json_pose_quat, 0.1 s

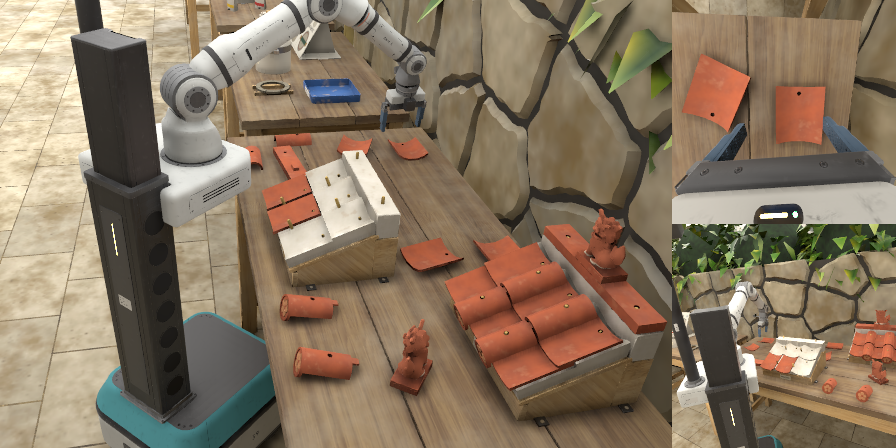R 708 -239 99, 14 14 -98, 82 -58 3, 110. Base. Camera -951 -1118 880, 71 47 -53, 58 -82 4
{"arm": {"position": [0.708, -0.239, 0.099], "rotation": [0.029, -0.884, -0.458, -0.092], "gripper": 0.110}, "base": [0.000, 0.000, 0.000]}

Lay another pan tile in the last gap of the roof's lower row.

{"arm": {"position": [0.727, -0.258, 0.072], "rotation": [0.041, -0.903, -0.418, -0.094]}, "base": [0.000, 0.000, 0.001]}
